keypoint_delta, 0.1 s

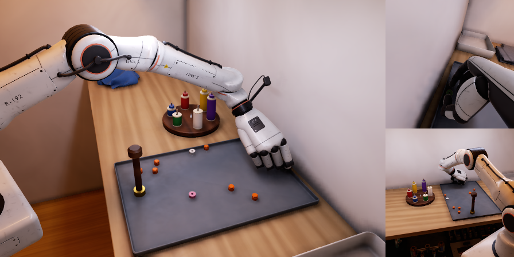R 272 583 742, 42 90 10, 30 -4 -95, 12, tips 25 43 155, 25 91 157, 9 62 105, -14 57 94, -31 55 84. Base. Camera 603, 0 53 85, 100 -1 0

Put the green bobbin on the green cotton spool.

R500511494t500499500i500499500m499501499r500500500l500500500 B500500500
